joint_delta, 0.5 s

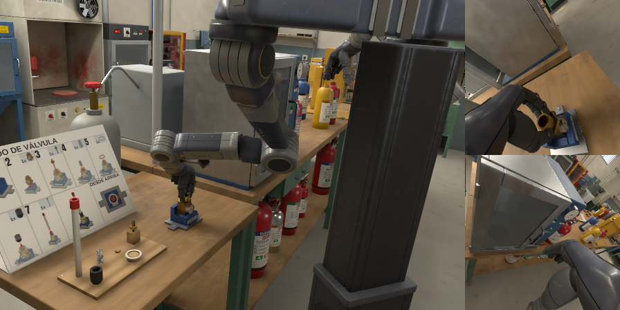R joints 62 78 -51 102 64 -98 25, 499 -321 453, 0 0 -100, 100 0 0, 96, tips 15 -12 123, 21 106 124, 4 106 125, -13 107 122, -28 104 102. L joints -52 39 110 95 5 -85 -98, 442 211 90, 8 -4 -100, -81 58 -9, 21, tips 15 -28 124, 24 -64 125, 6 -65 125, -10 -43 56, -22 -42 51. Torso joints 802. Base. Camera -598 495 596, 88 -36 -32, -36 -93 8

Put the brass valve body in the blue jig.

L498502496510498492506520t500512501i500487500m500488500r500502503l501501501
